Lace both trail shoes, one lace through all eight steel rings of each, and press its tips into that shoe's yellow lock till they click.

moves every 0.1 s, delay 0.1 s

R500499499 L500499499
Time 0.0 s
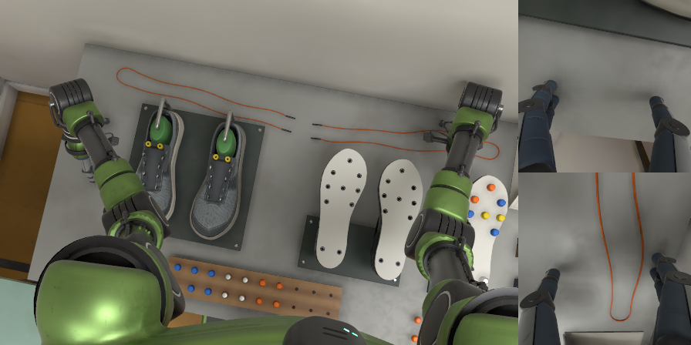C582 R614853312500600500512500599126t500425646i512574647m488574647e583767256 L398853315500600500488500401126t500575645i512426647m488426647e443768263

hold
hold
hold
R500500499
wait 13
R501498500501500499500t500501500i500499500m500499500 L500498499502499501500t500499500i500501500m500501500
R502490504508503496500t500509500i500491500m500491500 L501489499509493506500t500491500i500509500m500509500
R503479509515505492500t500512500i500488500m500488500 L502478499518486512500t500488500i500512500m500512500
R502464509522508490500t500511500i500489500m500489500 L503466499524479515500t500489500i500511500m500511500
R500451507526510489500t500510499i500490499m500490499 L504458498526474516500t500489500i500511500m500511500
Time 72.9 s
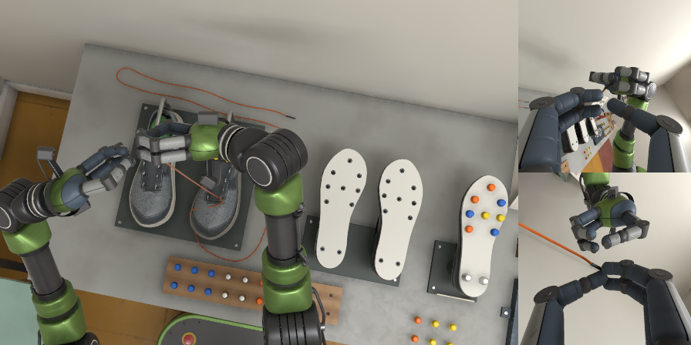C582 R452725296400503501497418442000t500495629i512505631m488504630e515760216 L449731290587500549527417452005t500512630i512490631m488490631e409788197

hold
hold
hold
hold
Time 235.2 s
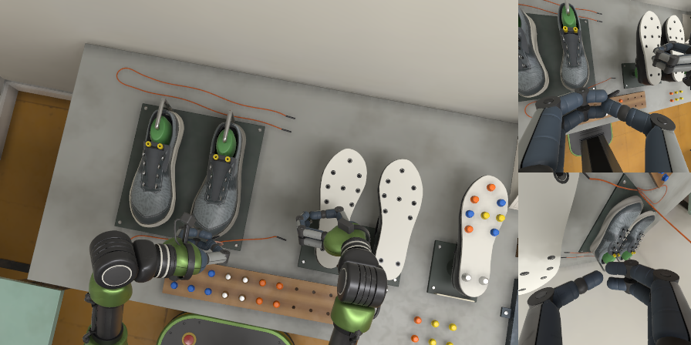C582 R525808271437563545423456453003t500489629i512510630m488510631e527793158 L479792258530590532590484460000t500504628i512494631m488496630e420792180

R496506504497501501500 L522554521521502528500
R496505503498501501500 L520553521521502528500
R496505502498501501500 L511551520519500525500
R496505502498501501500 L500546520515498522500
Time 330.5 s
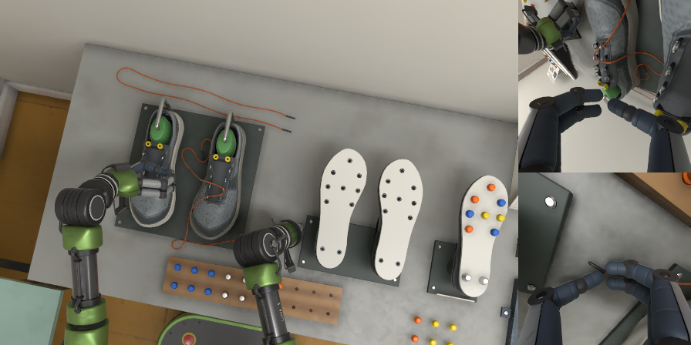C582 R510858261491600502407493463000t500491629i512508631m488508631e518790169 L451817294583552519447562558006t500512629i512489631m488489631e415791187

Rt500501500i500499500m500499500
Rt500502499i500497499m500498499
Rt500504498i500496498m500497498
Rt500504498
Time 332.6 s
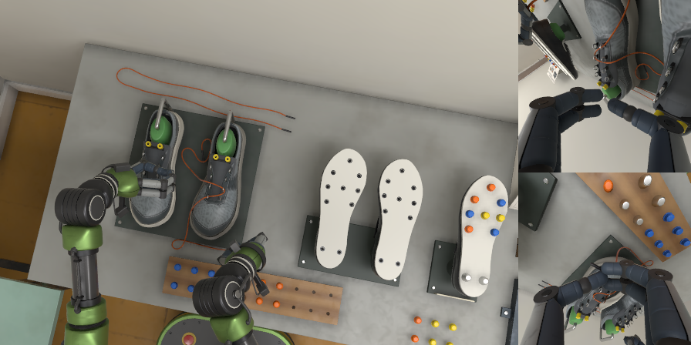C582 R487821252488596525421506439000t500495628i512505631m488504630e518793154 L451817294583552519447562558006t500512629i512489631m488489631e415791188

R461445492512489502500
R462445493511490502500
R462445493511490502500
R463444494511490503500
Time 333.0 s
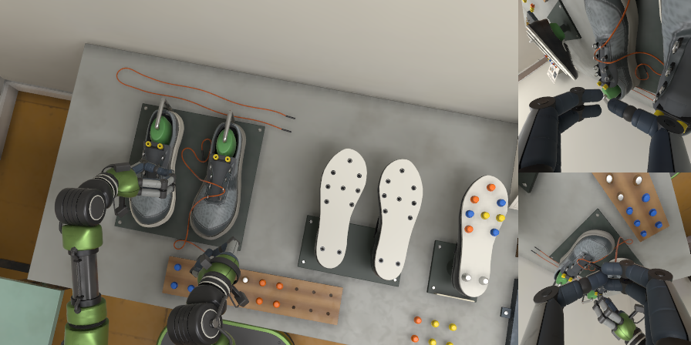C582 R473802250482591536430514430000t500495628i512505631m488504630e515793156 L451817294583552519447562558006t500512629i512489631m488489631e415791188

R466442494512491503500
R472440494512494502500
R480438493513497501500
R488435493513501501500
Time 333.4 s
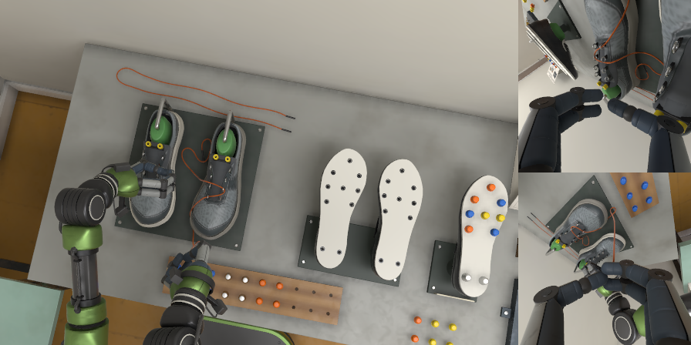C582 R462782248476585547436523427000t500495628i512505631m488504630e508791160 L451817294583552519447562558006t500512629i512489631m488489631e415791188

R497434494513505501500
R504433495513508501500
R509434495513510501500
R512434495513510501500
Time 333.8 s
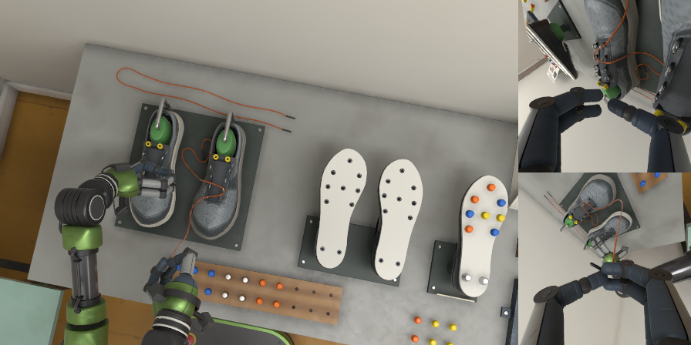C582 R460759247478576561432533435000t500495628i512505631m488504630e499788165 L451817294583552519447562558006t500512629i512489631m488489631e415791188

R514435494513511501500
R517435495513511501500
R518436495512510502500
R520437495511509502500
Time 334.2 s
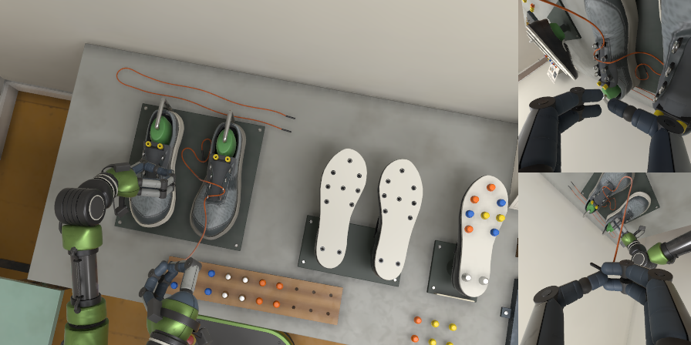C582 R465736246486566574424540449000t500495628i512505631m488504630e488782172 L451817294583552519447562558006t500512629i512489631m488489631e415791188

R522439496510508503500
R524441496510508503500
R524444496509508503500
R524446496508507503500
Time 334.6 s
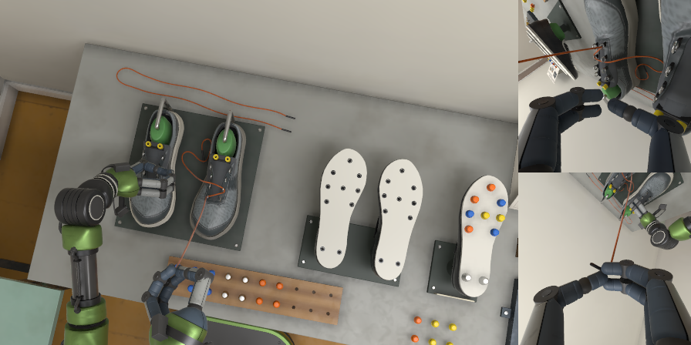C582 R473715245491556582418543462000t500495628i512505631m488504630e478773181 L451817294583552519447562558006t500512629i512489631m488489631e415791188

R524448496507507504500
R523450497506507504500
R522452497505507503500
R520454497504507503500
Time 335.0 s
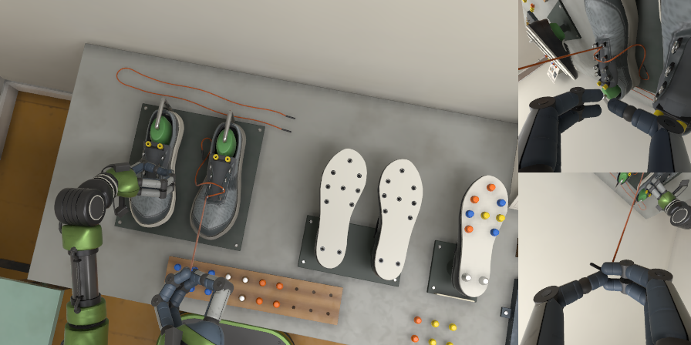C582 R480697245496549587413541472000t500495628i512505631m488504630e469761190 L451817294583552519447562558006t500512629i512489631m488489631e415791188

R520456497503507502500
R519458497503507502500
R518460497502506501500
R517461497502506501500
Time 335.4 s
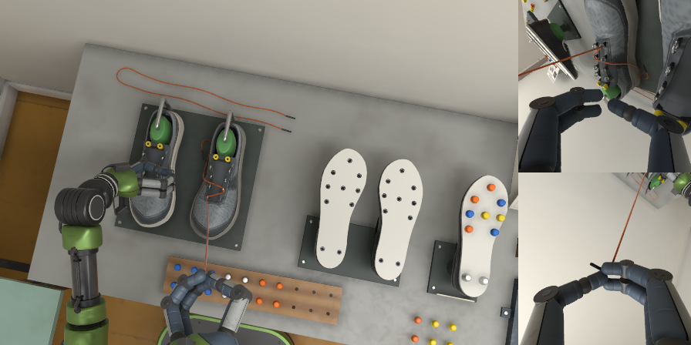C582 R487682245501546589410540481000t500495628i512505631m488504630e463747199 L451817294583552519447562558006t500512629i512489631m488489631e415791188

R516463497501506501500
R516465497500506500500
R515468497499505500500
R514470497499505499500
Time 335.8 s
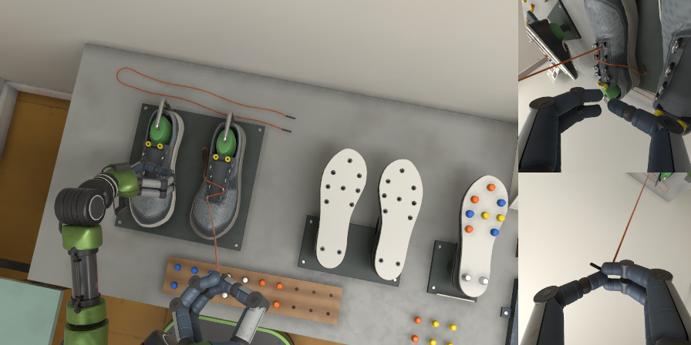C582 R492670245507546588409539487000t500495628i512505631m488504630e459733205 L451817294583552519447562558006t500512629i512489631m488489631e415791187

R513472497499504499500
R512473498499504499500
R511475498498504499500
R510478498498504499500
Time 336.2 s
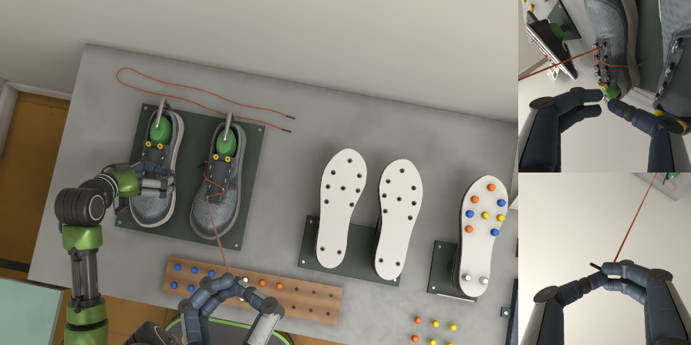C582 R496660244512548587409540491000t500495628i512505631m488504630e459723209 L451817294583552519447562558006t500512629i512489631m488489631e415791187

R507486497
R504493498
hold
R501499498
